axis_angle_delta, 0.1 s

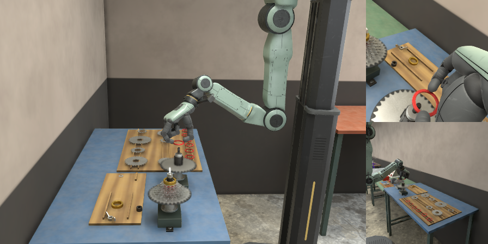R 436 184 188, -8 21 -98, 87 49 3, 23, tips 23 27 129, 23 84 131, 8 54 78, -13 50 69. Base. Camera 298 1452 678, 9 -95 -30, -99 -10 2

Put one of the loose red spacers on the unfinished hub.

position: -0.2 0.6 -1.1; rotation: 0.99 -0.12 -0.07 0.5; gripper: 0.8; thumb: 0.0 0.2 -0.1; index: 0.1 -0.4 -0.1; middle: 0.0 0.0 0.0; ring: 0.0 0.0 0.0
